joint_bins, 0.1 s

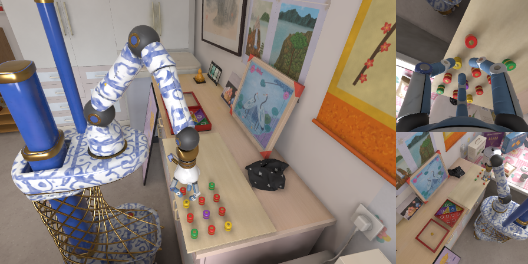R joints 16 32 -33 120 29 36 -69, 347 -272 62, 1 0 -100, 100 0 1, 32, tips 0 -23 146, 20 12 147, -21 12 147. Torso joints 524. Base. Camera 223 -821 723, 22 79 -56, 97 -25 4

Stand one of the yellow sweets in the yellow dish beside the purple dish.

131 130 129 126 129 128 126 56 128 128 128 128 128 128 128 128 128 128 128 128 128
